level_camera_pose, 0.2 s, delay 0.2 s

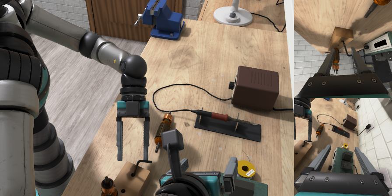R 110 448 293, 39 57 72, 91 -36 -21, 80. L -39 597 414, -1 62 -79, 100 0 -1, 53. Camera 1560, 0 69 72, 100 1 0
R528612323539557572591464479080 L490649354499562421600500499053

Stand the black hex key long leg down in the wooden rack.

L490637364499562421600500499080
